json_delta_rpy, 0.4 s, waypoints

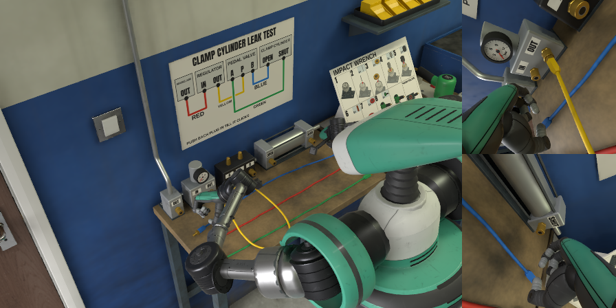R 569 -391 37, -9 -44 -89, 98 -19 -1, 9, tips 18 30 107, 18 64 108, 6 43 74, -10 40 66, -21 39 59. L 573 174 31, -7 46 -89, -99 -15 0, 9, tips 17 -29 107, 18 -64 108, 6 -43 74, -10 -40 66, -21 -39 60. Base. Camera -374 671 1139, 66 -43 -62, -58 -81 -6

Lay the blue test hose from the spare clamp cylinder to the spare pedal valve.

{"right": {"position": {"x": 2.5, "y": -0.1, "z": -20.7}, "rotation": {"roll": -1.0, "pitch": -0.5, "yaw": -1.0}, "grip": 0.05, "thumb": {"thumb_x": 0.4, "thumb_y": 2.8, "thumb_z": -2.3}, "index": {"index_x": 1.5, "index_y": -6.6, "index_z": -3.3}, "middle": {"middle_x": 0.3, "middle_y": -0.1, "middle_z": -1.6}, "ring": {"ring_x": 0.0, "ring_y": 0.2, "ring_z": -1.5}, "little": {"little_x": 1.0, "little_y": 0.0, "little_z": 0.0}}, "left": {"position": {"x": 2.2, "y": 0.7, "z": -18.4}, "rotation": {"roll": 0.1, "pitch": -0.2, "yaw": 0.6}, "grip": 0.06, "thumb": {"thumb_x": -0.1, "thumb_y": -1.1, "thumb_z": -0.6}, "index": {"index_x": -0.3, "index_y": 1.1, "index_z": -0.4}, "middle": {"middle_x": -0.2, "middle_y": 0.1, "middle_z": -0.2}, "ring": {"ring_x": 0.0, "ring_y": -0.7, "ring_z": 0.0}}, "base": {"forward": -0.1, "left": 0.0, "turn_left": 0.0}}
